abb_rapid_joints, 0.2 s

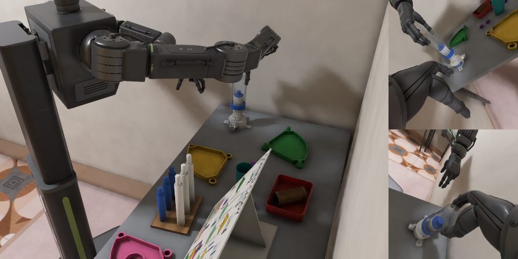R joints 79 23 -85 53 118 -73 -76, 600 -85 201, 0 1 -100, -16 99 1, 50, tips 13 8 105, 20 71 105, 6 71 105, -9 36 47, -18 35 43. L joints 63 46 -86 110 55 -47 20, 482 79 132, 0 0 -100, -64 77 0, 81, tips 13 11 103, 20 -88 105, 5 -90 105, -9 -34 55, -19 -34 49. Torso joints 804. Base. Camera -228 -1019 810, 46 69 -55, 82 -57 -3
T_ROB_R: MoveAbsJ [79.2,22.6,-85.0,53.0,117.8,-72.9,-76.0], vmax, fine, tool0;
T_ROB_R: g_MoveTo 50.3;
T_ROB_R: Set_thumb [13.5,8.1,104.6];
T_ROB_R: Set_index [19.9,71.2,105.3];
T_ROB_R: Set_middle [5.7,70.9,105.1];
T_ROB_R: Set_ring [-8.7,36.4,47.2];
T_ROB_R: Set_little [-18.3,35.3,42.6];
T_ROB_L: MoveAbsJ [63.3,45.9,-85.9,110.0,55.0,-46.6,20.0], vmax, fine, tool0;
T_ROB_L: g_MoveTo 80.6;
T_ROB_L: Set_thumb [12.7,10.8,103.0];
T_ROB_L: Set_index [19.7,-87.7,104.8];
T_ROB_L: Set_middle [5.4,-89.6,105.1];
T_ROB_L: Set_ring [-8.5,-33.8,55.4];
T_ROB_L: Set_little [-18.7,-33.8,49.0];
Set_torso [803.9];
Set_base [0.0,0.0,0.0];

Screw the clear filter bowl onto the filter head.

T_ROB_R: MoveAbsJ [76.0,20.0,-84.9,48.0,116.9,-73.0,-82.2], vmax, fine, tool0;
T_ROB_R: g_MoveTo 35.4;
T_ROB_R: Set_thumb [14.8,30.2,101.5];
T_ROB_R: Set_index [19.1,61.8,105.1];
T_ROB_R: Set_middle [5.6,59.0,103.0];
T_ROB_R: Set_ring [-9.0,35.8,46.9];
T_ROB_R: Set_little [-17.9,35.3,42.5];
T_ROB_L: MoveAbsJ [63.2,46.0,-85.9,110.0,55.0,-46.5,20.0], vmax, fine, tool0;
T_ROB_L: Set_thumb [12.7,11.0,103.6];
T_ROB_L: Set_index [19.7,-89.4,104.8];
T_ROB_L: Set_middle [5.4,-89.3,105.6];
T_ROB_L: Set_ring [-8.5,-33.8,54.9];
T_ROB_L: Set_little [-18.1,-33.5,48.2];
